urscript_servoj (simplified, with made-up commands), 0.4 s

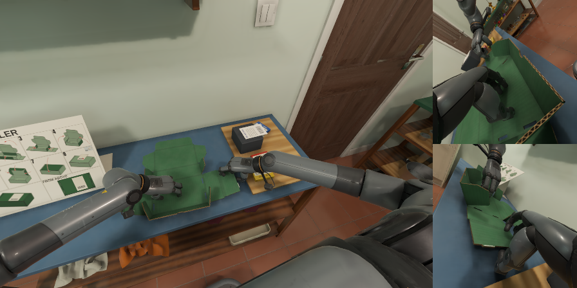R joints 3 66 -34 108 102 -23 -54, 489 -238 797, 22 26 -94, 58 74 34, 28, tips 18 16 108, 27 78 109, 6 44 75, -13 40 67. L joints 42 47 -69 104 72 -39 -40, 499 23 800, 19 -4 -98, 5 100 -3, 45, tips 16 -18 123, 27 -84 125, 6 -76 124, -13 -41 62. Torso joints 693. Base. Camera 120 -29 1448, 64 -25 -73, -37 -93 0
right: servoj([0.0581, 1.1597, -0.5856, 1.8853, 1.7784, -0.3945, -0.9453])
right: rq_move(179)
right: set_thumb([0.018, 0.016, 0.108])
right: set_index([0.027, 0.078, 0.109])
right: set_middle([0.006, 0.044, 0.075])
right: set_ring([-0.013, 0.040, 0.067])
left: servoj([0.7365, 0.8195, -1.2090, 1.8086, 1.2529, -0.6787, -0.7021])
left: rq_move(134)
left: set_thumb([0.016, -0.018, 0.123])
left: set_index([0.027, -0.084, 0.125])
left: set_middle([0.006, -0.076, 0.124])
left: set_ring([-0.013, -0.041, 0.062])
set_torso([0.693])
set_base([0.000, 0.000, 0.0000])

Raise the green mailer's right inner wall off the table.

right: servoj([0.0677, 1.1299, -0.5954, 1.8707, 1.7717, -0.3891, -0.9544])
right: set_thumb([0.018, 0.015, 0.107])
right: set_index([0.027, 0.077, 0.109])
right: set_ring([-0.013, 0.040, 0.068])
left: servoj([0.7313, 0.8054, -1.2197, 1.7775, 1.2628, -0.6723, -0.7253])
left: rq_move(132)
left: set_thumb([0.017, -0.018, 0.124])
left: set_index([0.027, -0.082, 0.125])
left: set_middle([0.006, -0.077, 0.124])
left: set_ring([-0.013, -0.040, 0.064])
set_torso([0.692])
set_base([0.000, 0.000, 0.0002])
